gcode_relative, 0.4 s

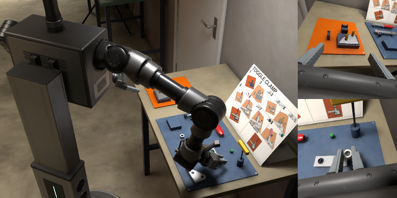R 183 -670 909, 60 -53 -60, -66 -75 0, 20. L 489 -108 965, 42 -81 -41, -89 -46 0, 110. Camera -900 -823 2086, 71 33 -62, 41 -91 -2

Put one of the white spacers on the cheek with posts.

T1 G91 G1 X57.9 Y70.6 Z20.8 A0.1 B0.0 C8.8 S9.6
